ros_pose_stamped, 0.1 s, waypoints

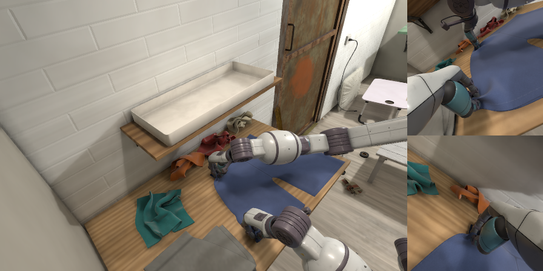R 997 -188 20, 4 -2 -100, 82 -57 5, 0, tips 23 52 149, 29 71 153, 6 71 152. L 807 88 21, 1 -1 -100, -82 57 -1, 0, tips 23 -50 151, 32 -70 154, 6 -68 153. Base. Camera 825 540 844, 23 -76 -61, -97 -20 -11
right_pose: {position: {x: 0.9971, y: -0.1877, z: 0.0200}, orientation: {x: 0.887, y: 0.462, z: 0.012, w: 0.020}}
right_gripper: {position: 0.0000}
right_thumb: {thumb_x: 0.0225, thumb_y: 0.0523, thumb_z: 0.1494}
right_index: {index_x: 0.0295, index_y: 0.0712, index_z: 0.1530}
right_middle: {middle_x: 0.0060, middle_y: 0.0706, middle_z: 0.1517}
left_pose: {position: {x: 0.8066, y: 0.0879, z: 0.0207}, orientation: {x: -0.462, y: 0.887, z: -0.006, w: 0.003}}
left_gripper: {position: 0.0000}
left_thumb: {thumb_x: 0.0232, thumb_y: -0.0504, thumb_z: 0.1512}
left_index: {index_x: 0.0322, index_y: -0.0705, index_z: 0.1540}
left_middle: {middle_x: 0.0060, middle_y: -0.0679, middle_z: 0.1530}
base: {forward: 0.0000, left: 0.0000, turn_left: 0.000}

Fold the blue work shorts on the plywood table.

right_pose: {position: {x: 0.9944, y: -0.1864, z: 0.0130}, orientation: {x: 0.887, y: 0.462, z: 0.007, w: 0.017}}
right_thumb: {thumb_x: 0.0248, thumb_y: 0.0747, thumb_z: 0.1402}
right_index: {index_x: 0.0294, index_y: 0.0507, index_z: 0.1455}
right_middle: {middle_x: 0.0063, middle_y: 0.0637, middle_z: 0.1498}
left_pose: {position: {x: 0.8060, y: 0.0880, z: 0.0146}, orientation: {x: -0.467, y: 0.884, z: -0.002, w: 0.003}}
left_thumb: {thumb_x: 0.0255, thumb_y: -0.0769, thumb_z: 0.1394}
left_index: {index_x: 0.0293, index_y: -0.0504, index_z: 0.1453}
left_middle: {middle_x: 0.0069, middle_y: -0.0608, middle_z: 0.1495}
base: {forward: 0.0000, left: 0.0005, turn_left: 0.000}
